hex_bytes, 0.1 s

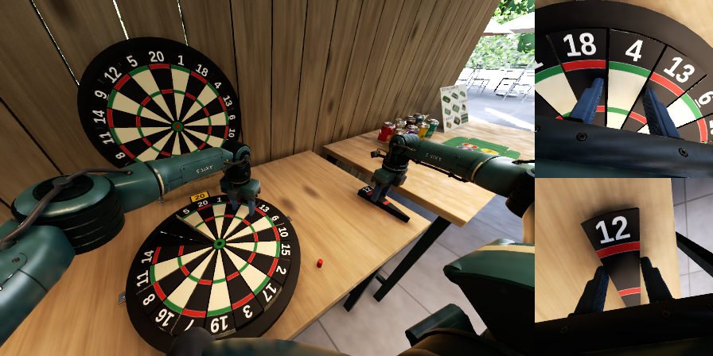R 415 442 499, 0 100 0, 89 0 45, 42. L -79 425 417, 1 100 3, 92 0 -39, 52. Base. Camera 1274, 0 58 81, 100 0 0

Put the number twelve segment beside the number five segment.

80E7E872E800800800ACF7FF7F577E8008008007C4800800800
